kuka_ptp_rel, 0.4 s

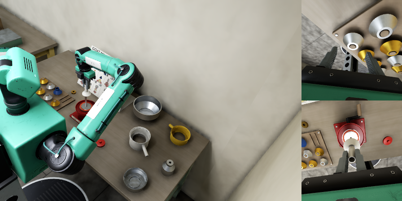R joints 121 0 -107 93 -59 74 -97, 479 126 253, 1 -1 -100, 2 -100 1, 17. L joints 93 101 -108 105 104 -92 49, 314 577 62, -30 -30 -91, 72 -69 0, 70. Torso joints 570. Base. Camera -201 -720 1171, 63 38 -67, 62 -77 15

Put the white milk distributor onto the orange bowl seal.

R: PTP_REL {A1 -1.64, A2 -1.07, A3 -1.13, A4 0.71, A5 -1.71, A6 -2.01, A7 1.48}
R: GRIP(11.3)
L: PTP_REL {A1 -0.03, A2 -0.09, A3 -0.04, A4 -0.04, A5 0.02, A6 0.07, A7 0.03}
